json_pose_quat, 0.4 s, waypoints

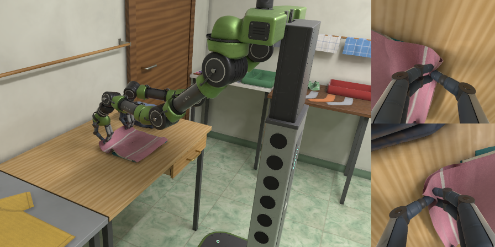R 738 -98 845, -8 0 -100, -98 20 7, 0, tips 0 -6 141, 12 7 144, -12 6 144. L 738 97 845, -8 0 -100, 98 19 -7, 0, tips 0 4 141, 12 -7 145, -12 -6 144. Base. Camera -284 1261 1631, 40 -82 -41, -89 -46 5
{"right": {"position": [0.738, -0.098, 0.845], "rotation": [0.030, 0.630, -0.775, -0.023], "gripper": 0.000, "thumb": [0.000, -0.006, 0.141], "index": [0.012, 0.007, 0.144], "middle": [-0.012, 0.006, 0.144]}, "left": {"position": [0.738, 0.097, 0.845], "rotation": [0.029, -0.634, -0.772, 0.024], "gripper": 0.000, "thumb": [0.000, 0.004, 0.141], "index": [0.012, -0.007, 0.145], "middle": [-0.012, -0.006, 0.144]}, "base": [0.000, 0.000, 0.000]}

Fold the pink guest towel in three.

{"right": {"position": [0.722, -0.099, 0.897], "rotation": [-0.028, 0.630, -0.775, 0.024], "thumb": [0.000, 0.011, 0.131], "index": [0.012, -0.008, 0.137], "middle": [-0.012, -0.008, 0.137]}, "left": {"position": [0.721, 0.098, 0.900], "rotation": [-0.030, -0.635, -0.772, -0.024], "thumb": [0.000, -0.013, 0.132], "index": [0.012, 0.008, 0.137], "middle": [-0.012, 0.009, 0.137]}}
